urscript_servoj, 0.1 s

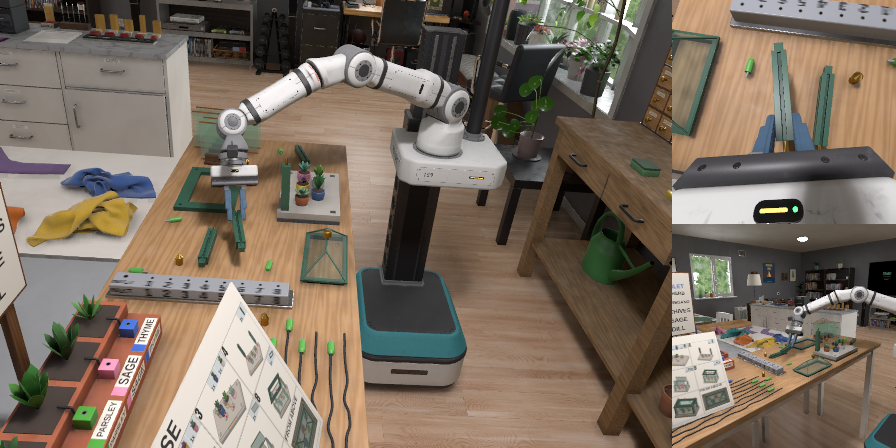R joints 58 65 50 37 59 -89, 567 -592 76, 53 12 -84, 23 -97 1, 21. Torso joints 534. Base. Camera 1712 -427 733, -86 6 -50, 2 100 8
servoj([1.0099, 1.1270, 0.8705, 0.6422, 1.0298, -1.5490])
rq_move(206)
set_torso([0.534])
set_base([0.000, 0.000, 0.0000])

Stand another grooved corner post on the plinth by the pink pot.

servoj([1.0149, 0.9993, 1.0022, 0.3941, 1.0339, -1.3960])
rq_move(231)
set_base([0.000, 0.000, 0.0001])
